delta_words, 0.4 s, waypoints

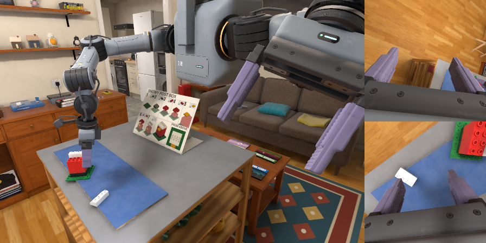R -359 397 641, -16 98 -7, -40 0 92, 79. L 94 100 202, -53 80 -27, -77 -32 55, 94. Base. Camera 551, -1 38 93, 100 2 0

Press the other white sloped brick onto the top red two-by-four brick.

R right 36 down 43 near 40 tipaway 1 cw 25 tipright 6 L right 0 tipaway 0
